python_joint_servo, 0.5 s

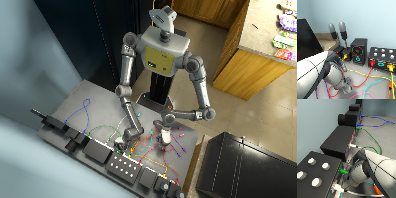R joints 49 0 -48 56 5 -87 156, 759 -3 47, 51 30 -81, 2 -94 -34, 3, tips 18 40 122, 18 69 124, 7 49 67, -11 47 60. L joints 25 43 -42 125 9 -95 108, 600 240 164, 26 -27 -93, -71 -71 0, 10, tips 17 -32 122, 18 -70 123, 7 -47 80, -11 -43 71. Torso joints 825. Base. Camera 837 228 1229, -44 -17 -88, -43 90 4
right.servo_j([0.851, -0.004, -0.837, 0.977, 0.079, -1.518, 2.731])
right.gripper.move(0.003)
right.move_thumb(0.018, 0.040, 0.122)
right.move_index(0.018, 0.069, 0.124)
right.move_middle(0.007, 0.049, 0.067)
right.move_ring(-0.011, 0.047, 0.060)
left.servo_j([0.431, 0.757, -0.741, 2.182, 0.150, -1.664, 1.884])
left.gripper.move(0.010)
left.move_thumb(0.017, -0.032, 0.122)
left.move_index(0.018, -0.070, 0.123)
left.move_middle(0.007, -0.047, 0.080)
left.move_ring(-0.011, -0.043, 0.071)
torso.move(0.825)
base.move(0.000, 0.000, 0.000)

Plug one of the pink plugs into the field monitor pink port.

right.servo_j([0.767, 0.038, -0.802, 1.280, 0.035, -1.739, 2.702])
right.gripper.move(0.011)
right.move_thumb(0.017, 0.032, 0.123)
right.move_index(0.018, 0.070, 0.124)
right.move_middle(0.007, 0.048, 0.079)
right.move_ring(-0.011, 0.045, 0.070)
left.servo_j([0.430, 0.756, -0.741, 2.183, 0.148, -1.665, 1.885])
left.move_thumb(0.017, -0.033, 0.122)
left.move_ring(-0.011, -0.043, 0.070)
base.move(0.000, 0.000, -0.001)
